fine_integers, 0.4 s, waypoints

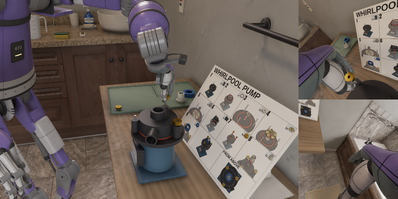R 392 -344 222, 0 0 -100, 100 0 0, 96, tips 15 -12 123, 21 106 124, 4 106 125, -13 107 122. L 533 130 225, 0 0 -100, 17 -99 0, 18, tips 15 -30 124, 24 -63 125, 6 -63 125, -10 -42 56. Base. Camera 828 -572 596, -40 80 -45, 89 45 1
39151,-34439,22165,-22213,-22212,4,9600,1495,-1203,12307,2109,10564,12424,396,10632,12533,-1253,10668,12163,53312,13046,22547,31300,2626,4,1802,1536,-2999,12385,2413,-6333,12528,596,-6268,12459,-992,-4210,5583,0,0,0

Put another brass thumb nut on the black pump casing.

39141,-34446,22170,-22211,-22218,-5,9600,1492,-1200,12307,2112,10562,12425,393,10631,12533,-1256,10666,12164,53284,12935,21185,31307,2626,17,356,1638,-4609,11896,2255,-5402,12254,576,-5527,12177,-992,-4310,5583,-1,10,0
